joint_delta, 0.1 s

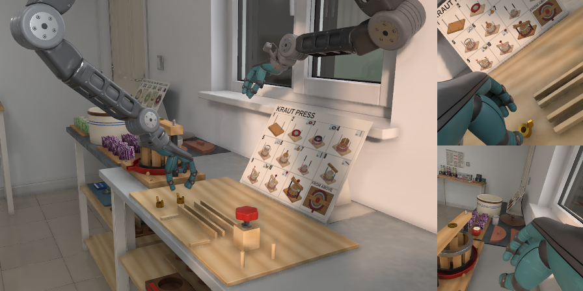R joints 0 41 -39 113 41 -32 17, 399 -67 312, -3 45 -89, 87 45 20, 20, tips 15 29 124, 23 64 125, 6 64 126, -10 40 66. L joints -33 23 -34 91 15 -15 -24, 139 100 66, 1 1 -100, -64 77 0, 33, tips 15 -23 125, 24 -71 126, 6 -71 125, -10 -40 66. Torso joints 761. Base. Camera -1045 -234 466, 96 18 -22, 18 -98 0

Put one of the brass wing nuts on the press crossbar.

Rt500500500i500499500m500500500r500500500 L522501483465511519498501t500500500i500500500m500500500r500500500 B500500500
